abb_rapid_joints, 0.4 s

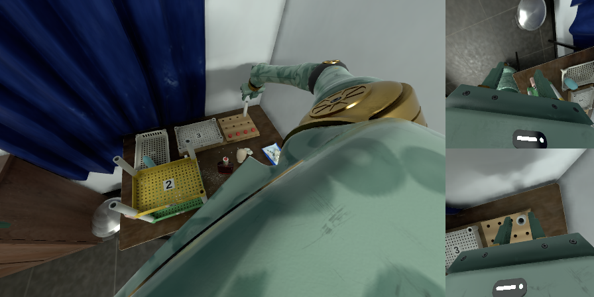R joints 41 70 -57 60 87 -50 38, 457 -661 159, 36 -22 -91, -52 -85 0, 35. L joints 61 50 -56 89 106 -113 -82, 512 328 279, 8 -4 -100, 48 -87 7, 63. Torso joints 429. Base. Head -47 57. Camera 86 -52 703, 37 -40 -84, -74 -68 0
T_ROB_R: MoveAbsJ [40.5,70.0,-57.3,60.5,86.7,-50.0,37.8], vmax, fine, tool0;
T_ROB_R: g_MoveTo 34.7;
T_ROB_L: MoveAbsJ [61.3,49.7,-55.7,89.1,106.2,-113.5,-81.9], vmax, fine, tool0;
T_ROB_L: g_MoveTo 63.3;
Set_torso [428.9];
Set_base [0.0,0.0,0.0];
Set_head [-47.4,56.7];

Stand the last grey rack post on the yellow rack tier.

T_ROB_R: MoveAbsJ [40.3,68.7,-57.3,58.7,86.5,-49.2,36.7], vmax, fine, tool0;
T_ROB_L: MoveAbsJ [61.4,49.7,-55.7,89.1,106.2,-113.5,-81.9], vmax, fine, tool0;
Set_base [0.1,0.1,0.0];
